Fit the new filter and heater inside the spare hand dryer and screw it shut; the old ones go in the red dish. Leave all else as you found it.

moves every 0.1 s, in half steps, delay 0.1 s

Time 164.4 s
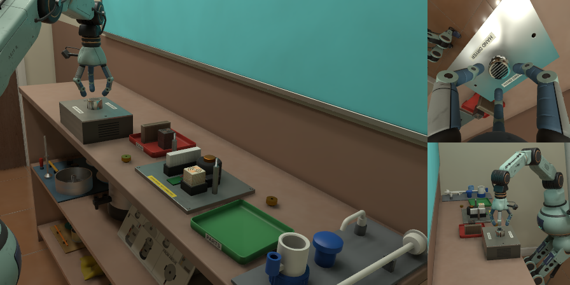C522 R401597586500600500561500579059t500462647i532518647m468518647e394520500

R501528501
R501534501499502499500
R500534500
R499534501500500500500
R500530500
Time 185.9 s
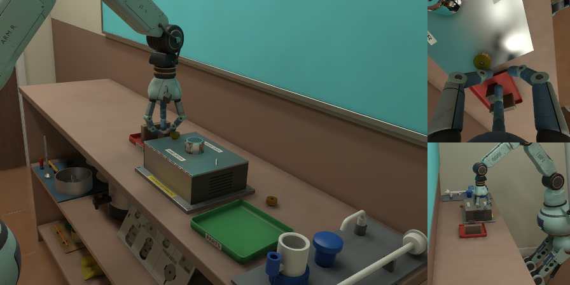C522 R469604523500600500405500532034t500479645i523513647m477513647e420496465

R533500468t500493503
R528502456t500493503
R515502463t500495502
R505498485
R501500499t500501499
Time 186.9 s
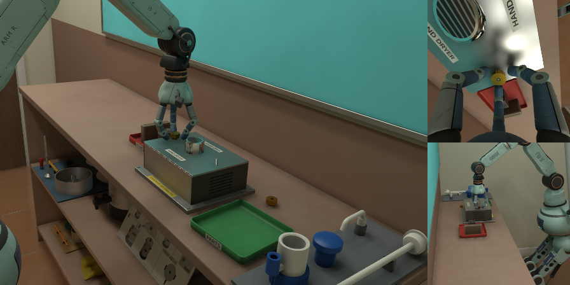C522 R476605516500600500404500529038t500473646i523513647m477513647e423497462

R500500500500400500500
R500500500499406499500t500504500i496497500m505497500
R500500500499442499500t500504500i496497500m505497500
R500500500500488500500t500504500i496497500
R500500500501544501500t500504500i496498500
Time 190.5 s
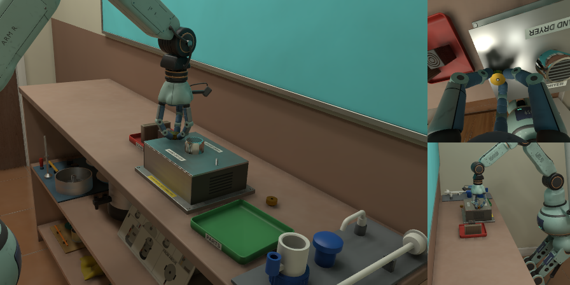C522 R476605516500600500486500401022t500480646i515509645m491516645e423497463

R499500501t500494500i503502500m494501500
Rt500494501i506504501m489502501
Ri507505501m488501501
Ri505503501m491497501
R500496500m496496501
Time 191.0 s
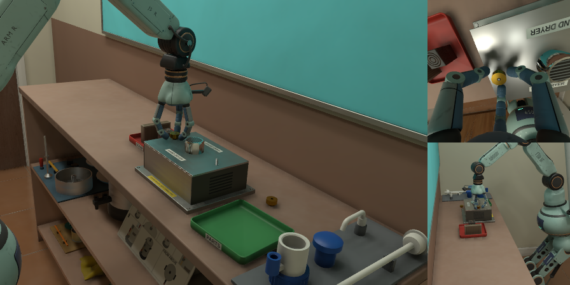C522 R476605516500600500486500401038t500473647i523513646m479518646e423497463

R500474500500498500500
R504452496500492500500
R528448478500476500500
R559456458500460500500
R580476445500456500500
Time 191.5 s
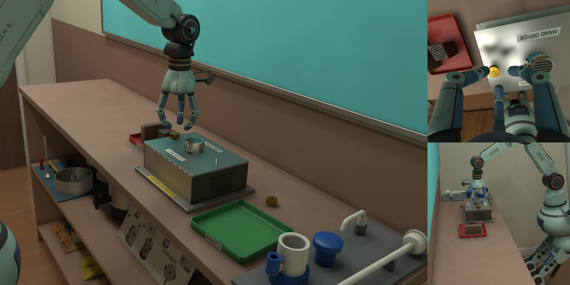C522 R480596513500600500498500400039t500473647i524514646m476514647e422495460

R587492439500458500500
R589500437499458499500
R589500440499458499500
R590500439499458499500
R589502437497460500500
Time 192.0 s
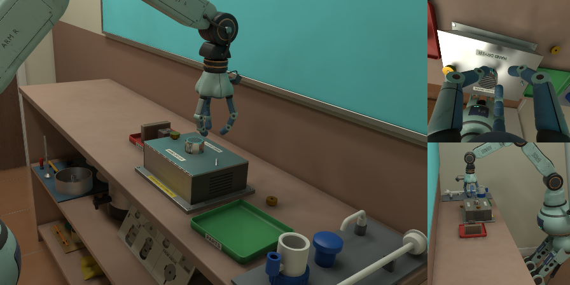C522 R503593497500600501538501407039t500473647i524514646m477514647e432499456

R589502437499458499500
R590502439499458499500
R590506439499456499500
R587518439500454500500
R577542445500450500500
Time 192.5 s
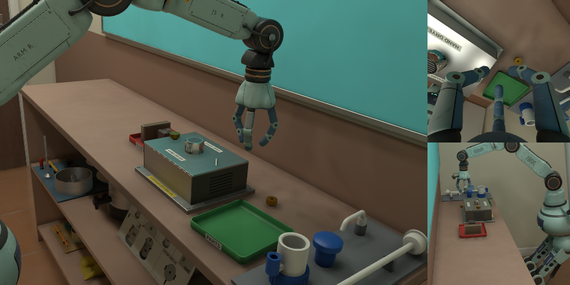C522 R527595480500600500571500429039t500473647i524514646m477514647e446510452

R563566457499446499500
R543586473499448499500
R522594486500454497500
R509582495500466497500
R501558499500476500500
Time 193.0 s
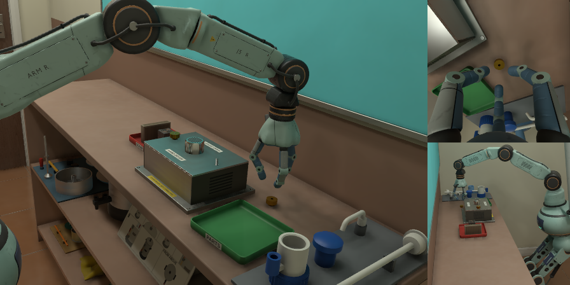C522 R540615471500600500594500467039t500473647i524514646m477514647e459525449

R499530501500488500500
hold
R501500501
hold
R500500500
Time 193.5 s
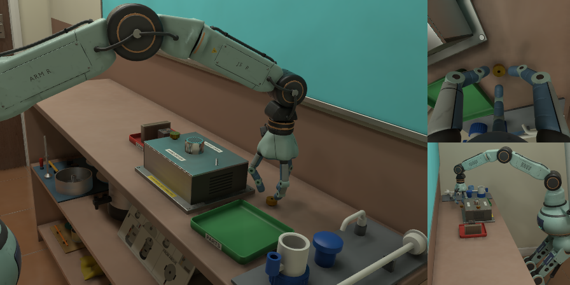C522 R540621472500600500597500475039t500473647i524514646m477514647e460529450

hold
R500502500
R500514500
R500528500
R500534500
R500532500t500505500i495497500m505497500
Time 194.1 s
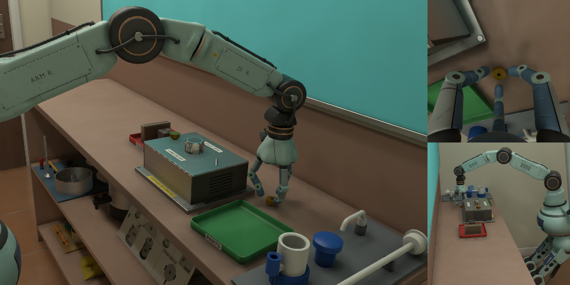C522 R540624472500600500597500474039t500473647i524514646m477514647e461530450

R500520500i491495500
Rt500506500i496498500m505497500
Rt500506500i496497500m505497500
Rt500502499i498498499m503498499
Rt500507497i490494496m509494496
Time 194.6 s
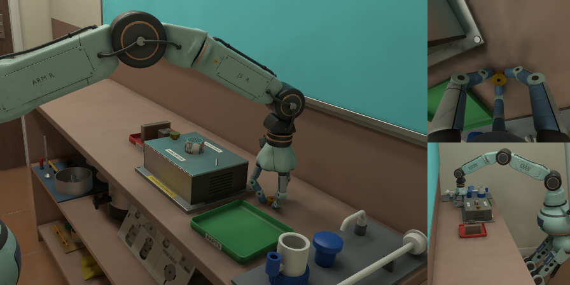C522 R540628471500600500597500474025t500480647i518510647m482511647e462532450

Rt500512494i483490491m516490491
Rt500516492i480489488m520488488
R500496500500498500500m519489489
R500480500500492500500t500515493i481490489
R500460500500480500500
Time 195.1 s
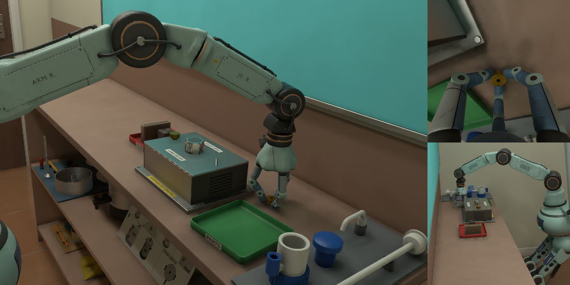C522 R540627472500600500597500476021t500482646i515508646m484509646e462532450

R500432500500456500500
R499410499500434500500
R494392500500416500500
R489390502500406500500
R467400505497396500500
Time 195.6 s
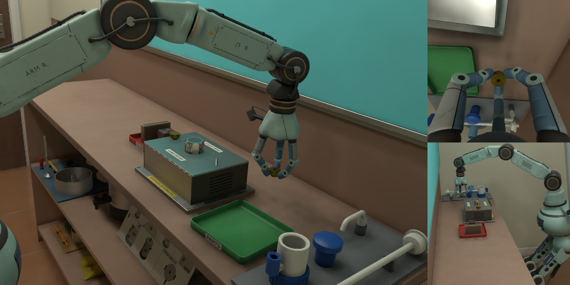C522 R539605472500600501595500531021t500482646i515509646m484509646e458523449

R443416508497388500500
R416444513499390501500
R397472517499398501500
R389490516499404501500
R396500515499412501500
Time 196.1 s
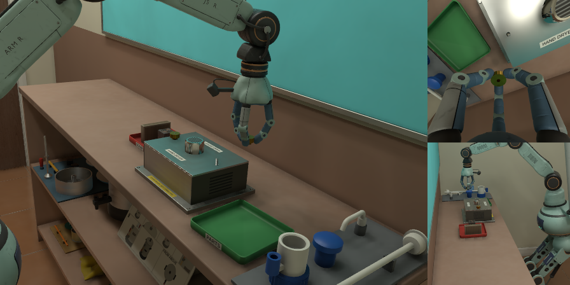C522 R519589475501600500528500596021t500482646i515509646m484509646e442504448

R424514511499428501500
R458524507500446503500
R484520503500470503500
R496508501
hold
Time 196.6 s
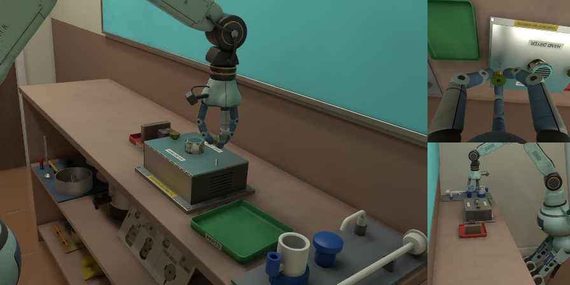C522 R505593477500600500478500597021t500482646i515509646m484509646e430495447

hold
R500514500
R499526501
R499530501
R500526500
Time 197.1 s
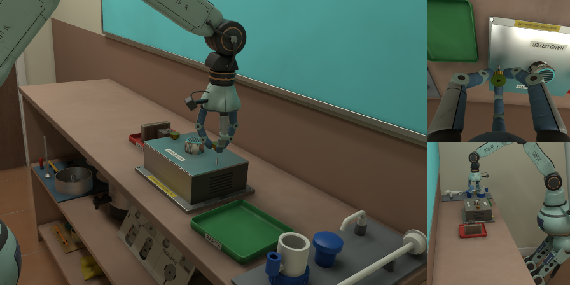C522 R505596477500600500478500598021t500482646i515509646m484509646e431496448

R500524500
R500520500
R500518500
R500516500
R500516500
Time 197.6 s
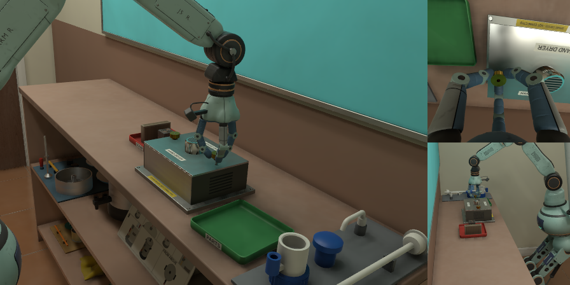C522 R504602477500600500478500598021t500482646i515509646m484509646e433497448

R500514500
R500510500
hold
hold
R500502500501548499500t500517492i479488487m521487487
R500502500501598499500t500517491i478488486m521486486
